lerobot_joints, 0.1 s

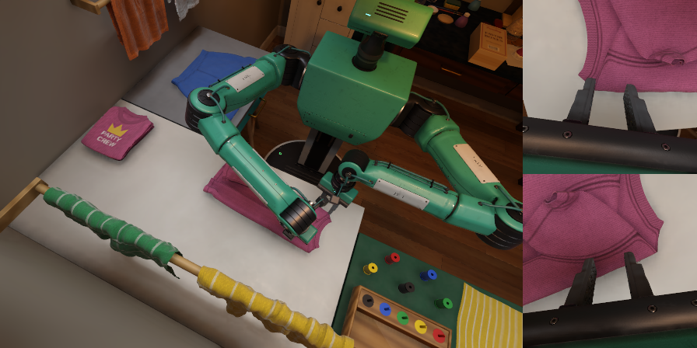R joints 102 16 -102 87 -63 80 -96, 558 22 855, -22 12 -97, 30 95 5, 34. L joints 103 33 -99 131 84 -83 83, 433 82 846, 22 -2 -98, -27 -96 -4, 34. Torso joints 467. Base. Camera 871 -35 1664, -48 -14 -87, -42 90 9
{"right_j1.pos": 102.4, "right_j2.pos": 15.8, "right_j3.pos": -102.2, "right_j4.pos": 87.3, "right_j5.pos": -63.2, "right_j6.pos": 80.1, "right_j7.pos": -95.8, "right_grip.pos": 31, "left_j1.pos": 103.0, "left_j2.pos": 33.0, "left_j3.pos": -98.7, "left_j4.pos": 131.4, "left_j5.pos": 84.1, "left_j6.pos": -82.5, "left_j7.pos": 82.7, "left_grip.pos": 31, "t1.pos": 467.1, "forward.pos": 0.0, "left.pos": 0.0, "turn_left.pos": 0.0}

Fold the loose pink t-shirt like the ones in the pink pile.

{"right_j1.pos": 100.4, "right_j2.pos": 10.6, "right_j3.pos": -102.1, "right_j4.pos": 82.5, "right_j5.pos": -63.5, "right_j6.pos": 82.4, "right_j7.pos": -100.8, "right_grip.pos": 31, "left_j1.pos": 101.6, "left_j2.pos": 33.6, "left_j3.pos": -99.7, "left_j4.pos": 131.9, "left_j5.pos": 81.0, "left_j6.pos": -82.1, "left_j7.pos": 88.1, "left_grip.pos": 31, "t1.pos": 467.1, "forward.pos": 0.0, "left.pos": 0.0, "turn_left.pos": 0.0}
